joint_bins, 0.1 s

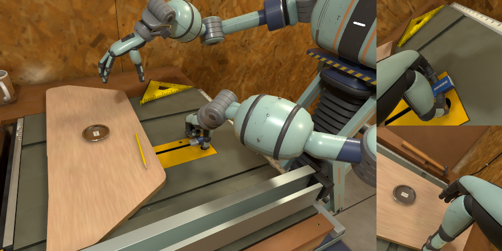R joints 59 38 -43 89 35 -81 39, 689 -279 148, 8 -1 -100, 99 -14 8, 94, tips 14 -8 124, 21 101 126, 4 101 125, -12 102 122. L joints 67 15 -82 80 86 -55 -32, 519 -82 -3, 0 0 -100, 0 100 0, 9, tips 18 -29 107, 18 -62 108, 6 -44 69, -10 -40 61. Torso joints 441. Camera 823 417 488, -38 -71 -59, -90 43 6

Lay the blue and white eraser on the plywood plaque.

128 128 128 128 128 128 128 249 128 128 128 128 128 128 128 128 128 128 128 128 131 129 129 131 127 126 133 0 128 128 128 128 128 128 128 128 127 128 128 128 128
